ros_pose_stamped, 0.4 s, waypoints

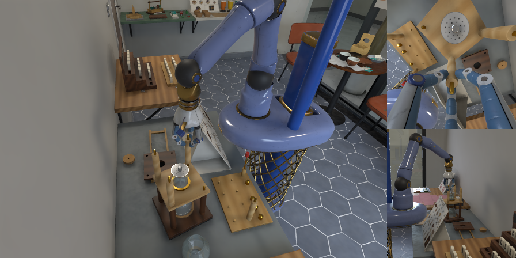R 419 244 298, 0 -1 -100, 58 -81 1, 16, tips 0 -15 146, 14 8 146, -14 8 146. Base. Camera 522 784 815, -17 -75 -64, -98 20 2
pose: {position: {x: 0.4193, y: 0.2445, z: 0.2984}, orientation: {x: 0.952, y: 0.306, z: 0.001, w: 0.003}}
gripper: {position: 0.0160}
thumb: {thumb_x: 0.0000, thumb_y: -0.0152, thumb_z: 0.1458}
index: {index_x: 0.0141, index_y: 0.0079, index_z: 0.1458}
middle: {middle_x: -0.0144, middle_y: 0.0084, middle_z: 0.1458}
base: {forward: 0.0000, left: 0.0000, turn_left: 0.000}

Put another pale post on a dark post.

pose: {position: {x: 0.4196, y: 0.2448, z: 0.2885}, orientation: {x: 0.952, y: 0.306, z: 0.006, w: -0.003}}
gripper: {position: 0.0014}
thumb: {thumb_x: 0.0000, thumb_y: -0.0011, thumb_z: 0.1387}
index: {index_x: -0.0038, index_y: -0.0023, index_z: 0.1350}
middle: {middle_x: 0.0033, middle_y: -0.0023, middle_z: 0.1348}
